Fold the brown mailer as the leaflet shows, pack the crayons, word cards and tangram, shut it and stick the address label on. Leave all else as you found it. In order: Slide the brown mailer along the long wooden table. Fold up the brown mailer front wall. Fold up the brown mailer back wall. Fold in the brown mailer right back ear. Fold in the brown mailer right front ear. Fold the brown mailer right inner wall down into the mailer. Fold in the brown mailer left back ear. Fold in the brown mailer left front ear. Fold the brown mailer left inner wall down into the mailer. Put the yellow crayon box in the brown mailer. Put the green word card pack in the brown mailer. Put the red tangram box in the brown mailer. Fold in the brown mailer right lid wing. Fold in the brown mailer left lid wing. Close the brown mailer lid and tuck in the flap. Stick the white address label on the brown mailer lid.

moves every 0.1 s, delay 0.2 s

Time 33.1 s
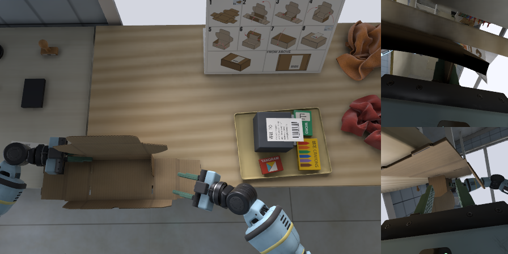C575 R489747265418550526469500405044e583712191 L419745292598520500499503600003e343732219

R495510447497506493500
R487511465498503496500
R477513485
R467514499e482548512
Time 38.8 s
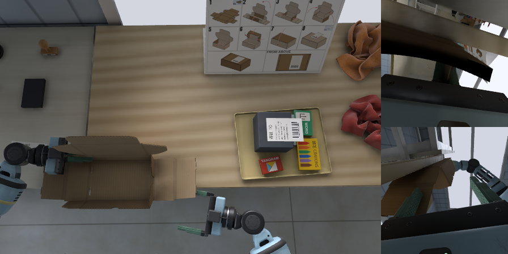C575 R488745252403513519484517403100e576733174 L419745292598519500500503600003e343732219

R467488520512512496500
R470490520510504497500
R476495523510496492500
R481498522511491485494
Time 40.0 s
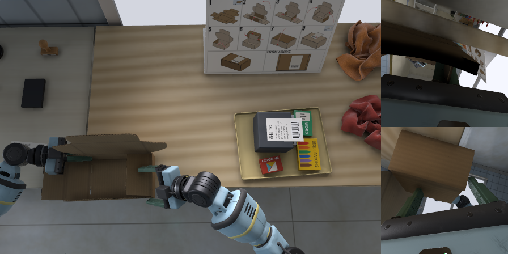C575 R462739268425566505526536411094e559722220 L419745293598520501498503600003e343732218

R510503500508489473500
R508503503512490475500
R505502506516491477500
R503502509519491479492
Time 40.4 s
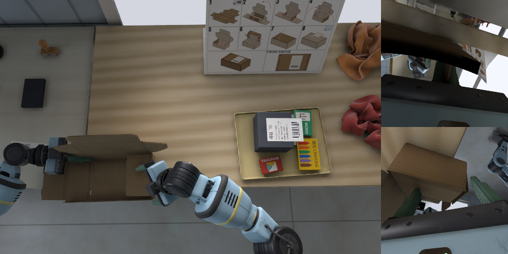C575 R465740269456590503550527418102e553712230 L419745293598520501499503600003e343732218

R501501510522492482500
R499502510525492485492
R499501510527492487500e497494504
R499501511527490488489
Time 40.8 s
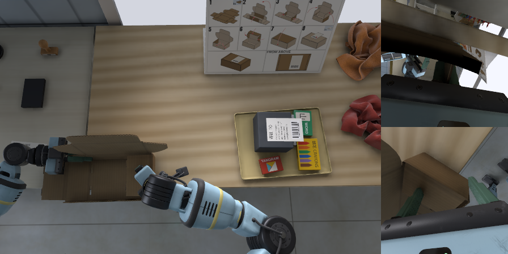C575 R466741272481594528568533435087e548707235 L419745293598520500499503600003e343732219

R498501512522487491500
R498502512517484494490
R497502513514478500500
R496503512510474504490e527497482
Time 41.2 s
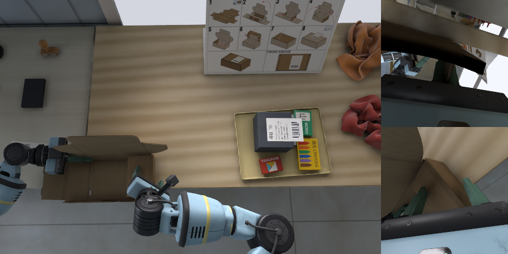C575 R465741277486580558582542462068e550706234 L419745293598520500499503600003e343732219

R496509509504477497500
R497515506500483486490
R497519503497490476500
R498519501495496470500e462487527
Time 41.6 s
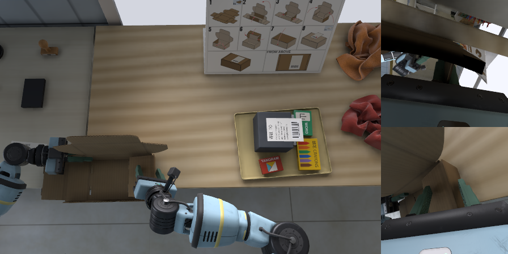C575 R464743281469574559591542496049e556704231 L419745292598520500499503600003e343732218

R500514500496499474500e464488523
R503508500498500482490e475491514
R509504500499501491500
R510500500500500497490
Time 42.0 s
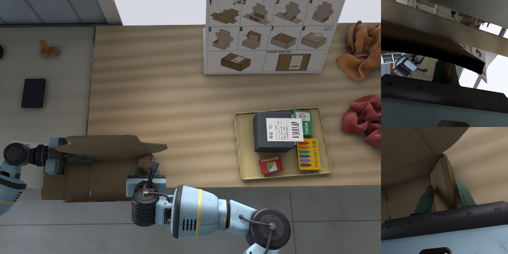C575 R464750282495583555600505502039e542700240 L419745293598520500499503600003e343732219

R509498501500500499464
hold
R502499501
hold
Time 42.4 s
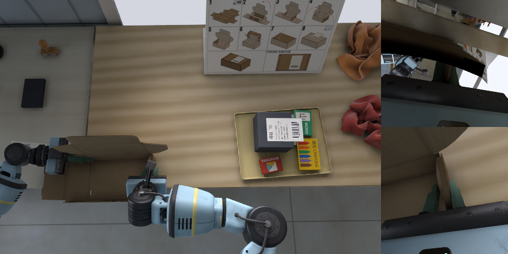C575 R467750281499584555600500502009e544699239 L419745292598519500499503600003e343732218

hold
hold
R499506501500501500508
R499511500
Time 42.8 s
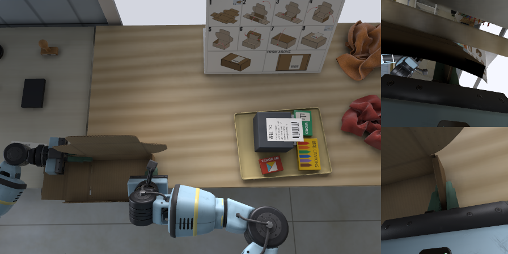C575 R467750281500584555600499502009e544699239 L419745292598519500499503600003e343732218

R499515500500500500500
R500521500499500500508
R500524499
R500522500
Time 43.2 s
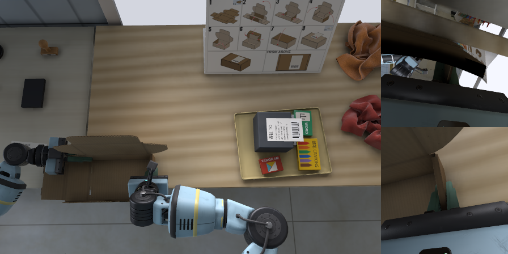C575 R467753281499584555600499502010e544701239 L419745292598520500499503600003e343732219

R500522500
R501520501502500499510
R501520501503500499503
R501519501503501499497
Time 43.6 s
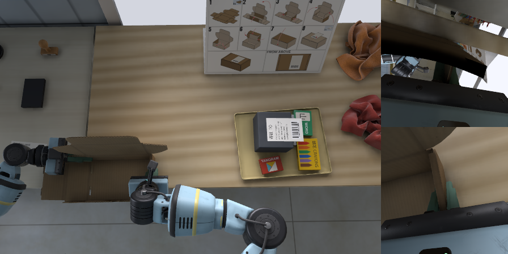C575 R467754281499585552600500503020e544702239 L419745292598520501499503600003e343732218

hold
hold
R501518502504501499497
R501517502
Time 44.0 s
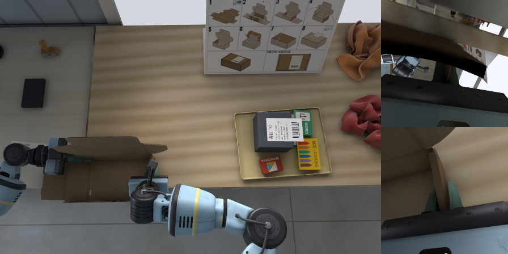C575 R467754281499586551600500503017e544702239 L419745292598520500499503600003e343732218

R501511502
R501504502505501499500e500501500
R501497502e500496501
R500492502
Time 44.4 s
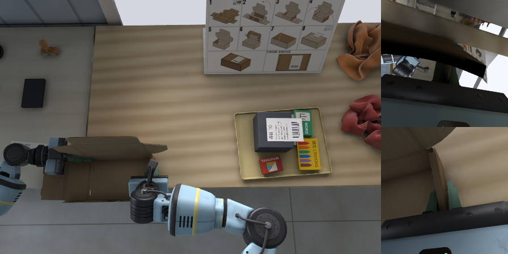C575 R467754281499586552600500503014e544701239 L419745292598520500499503600003e343732218

R500493502
R500496501
hold
hold
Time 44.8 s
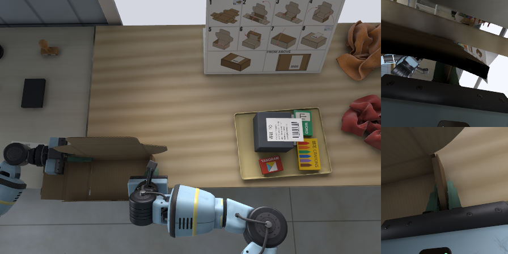C575 R467751281500584554600499502014e544700239 L419745292598520500500503600003e343732219

L500500500
hold
hold
hold
L500500501500500500520
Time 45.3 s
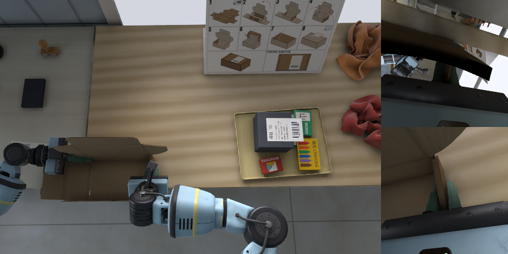C575 R467751281500584555600499502014e544700239 L419745292598520500500503600003e343732218

hold
L500500500
hold
R500501500500500500486 L499500500
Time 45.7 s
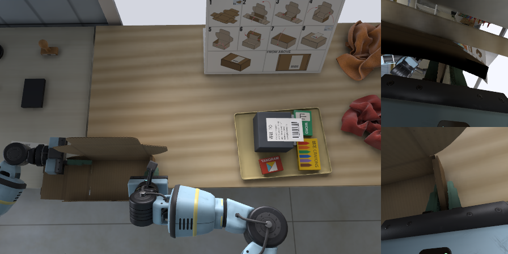C575 R467751281500584555600499502014e544700239 L419745292598520500500503600023e343732219

L488500499501500500500
L474500498502499500505
L455500498502499500500
L443501499502500500521
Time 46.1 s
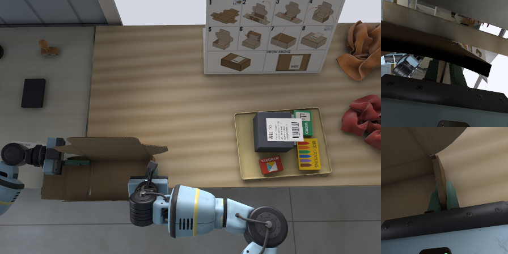C575 R467751281500584555600499502009e544700239 L414745292598520501499502600027e340732217

L455502511501500500500
L478503526500500499500
L495503533
L512504526500500499500
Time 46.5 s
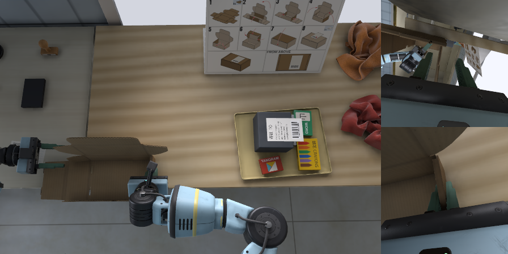C575 R467751281500584555600499502009e544700239 L396745297598520502498500600048e339728219

R500500500 L530504514500500499504
L529504495
L514500476500500501514e478514476
L509499468e471514469
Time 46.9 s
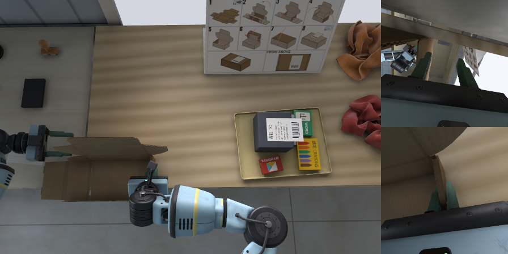C575 R467751281500584555600499502009e544700239 L405747303598518501499500600052e348728225

L521499470e482513475
L533499481e497511487
L539500492500500499488e508508499
L532500499e512505504
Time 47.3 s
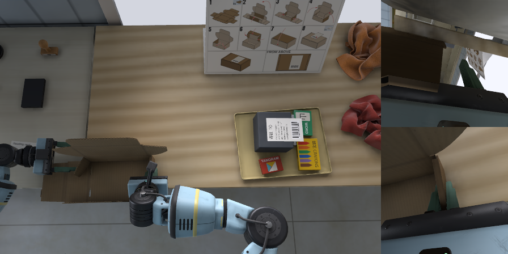C575 R467751281499584555600499503009e544700239 L413747291598519502498500600066e340733216

L521501501500500500467
L511501502
L507501501500500500466
L504501500
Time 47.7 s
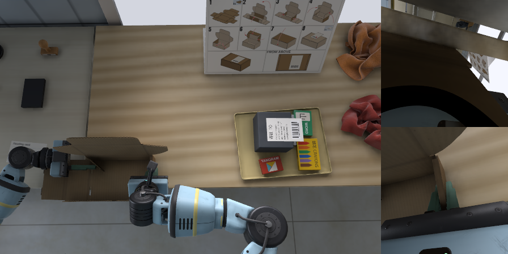C575 R467751281500584555600499501009e544700239 L423747291598519502498500600032e344734217

hold
hold
L500501500500499500515
hold
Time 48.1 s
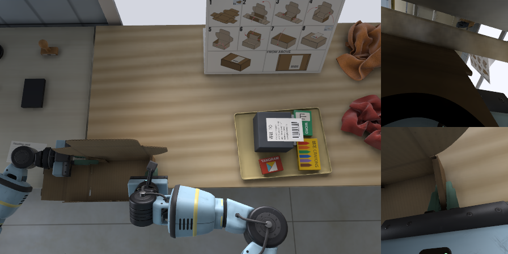C575 R467751281500584555600499502009e544700239 L424747291598519501499500600007e345735218

L500500500
hold
L500500500500500500504
L492498498500499500500
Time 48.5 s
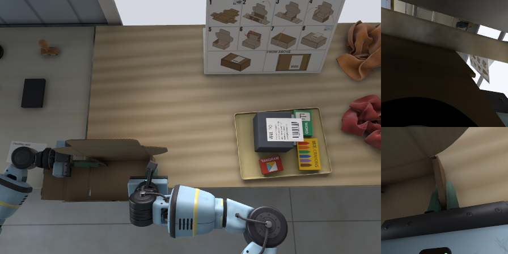C575 R467751281500584555600499502009e544700239 L424747291598519502498500600022e344735217

L481496495500496501500
L469496488500495501500
L463497478500497500508
L461499467
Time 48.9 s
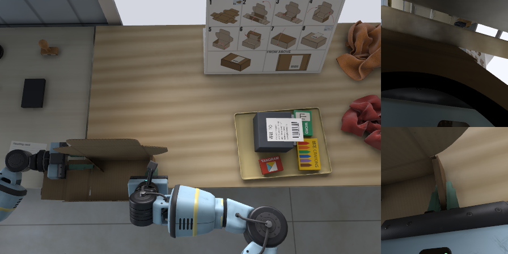C575 R467751281499584555600500502009e544700239 L417746288598520506494500600027e338734212

L462501458500502500506
L464502454
L467502455500502499508e469486460
L478501450500503499500
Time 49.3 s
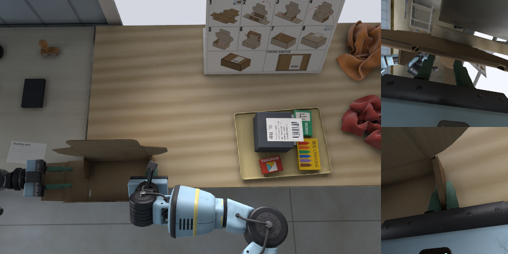C575 R467751281499584555600499502009e544700239 L401746271598520506494500600040e323732195

L491500443
L505500448500502500500
L515500463
L523501481
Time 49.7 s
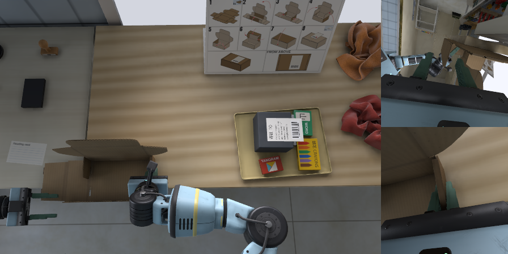C575 R467751281499584555600499502009e544700239 L396746249598520503497500600048e312724177

L528502495500501500507
L523501514
L512500530500500500515
L513499532
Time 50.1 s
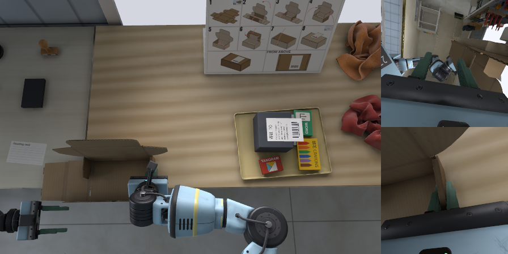C575 R467751281499584555600499502009e544700239 L406747246598520502498500600055e314728179

L525500526
L534500514
L536500506500500500484e515510518
L527500501e510506512
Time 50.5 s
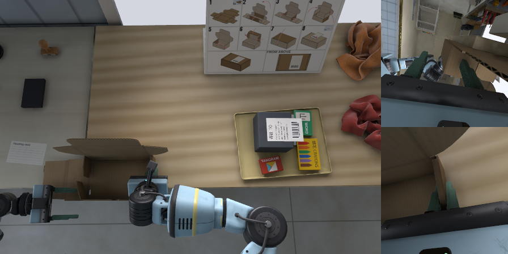C575 R467751281500584555600499501009e544700239 L416747257598520502498500600067e322734190

L517500498500500500472e506504506
L510501498e503502502
L507501499500500500469
L504501500
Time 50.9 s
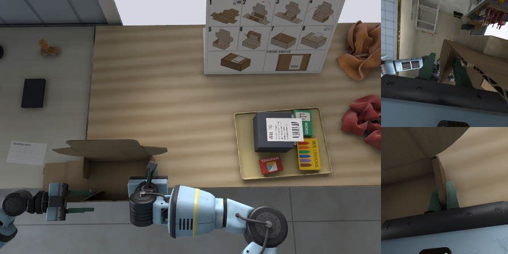C575 R467751281499584555600499503009e544700239 L424747257598520502498500600031e325736193

L501501501
hold
hold
L500501499500501500518
hold
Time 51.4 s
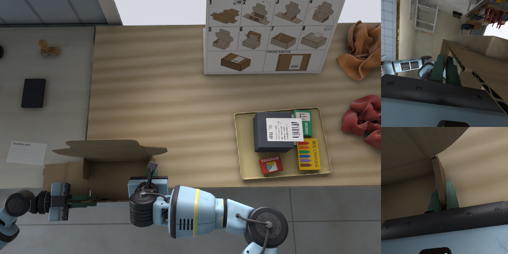C575 R467751281499584555600499503009e544700239 L425747258598520503497499600007e326736193

hold
hold
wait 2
L500499500
L492497501
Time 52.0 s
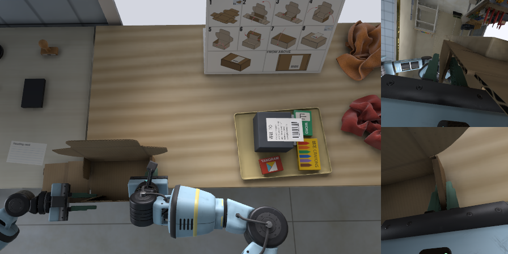C575 R467751281499584555600499503009e544700239 L425747257598520502498500600025e326736193

L480493502500500500507
L466493499
L455495495500499499512
L455499486500496496500e475481469
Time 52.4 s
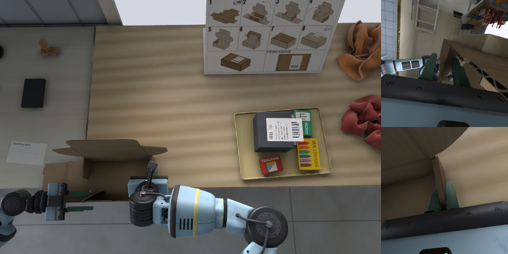C575 R467751281499584555600499502009e544700239 L419745258598520502498500600032e322733191

L461503476501493493500
L465507471501491492512
L471516472501491492500
L478526474501493493500e503509458
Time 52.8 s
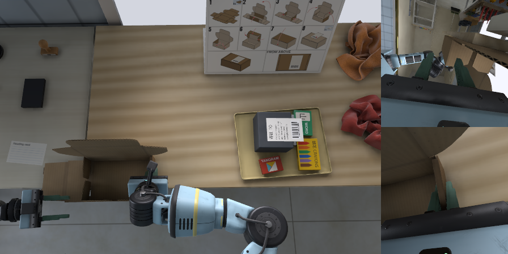C575 R467751281499584555600499502009e544700239 L401746250599513510490499600051e312726174

L487533482500495495500e516526466
L494534489500497497500e519527478
L499522494e512516490
hold
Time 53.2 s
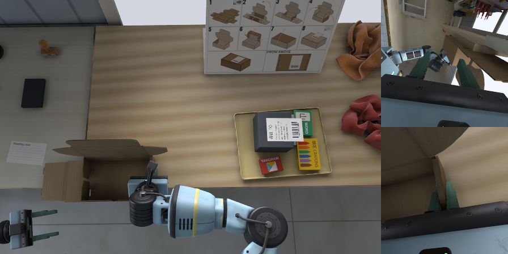C575 R467751281499584555600499502009e544700239 L393757241598504520480500598056e317733159

L500501500
hold
L500501503
L499503514
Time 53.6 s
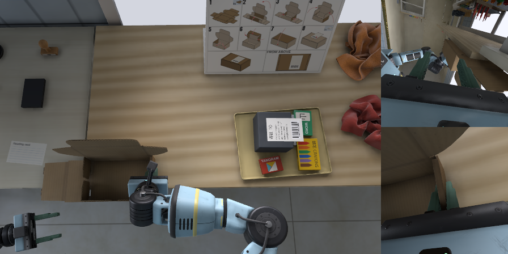C575 R467751281499584555600499502009e544700239 L392761240598503520480500598056e318734159

L497505526499501500500
L496502532
L496495531500501501500
L498477520505501504500
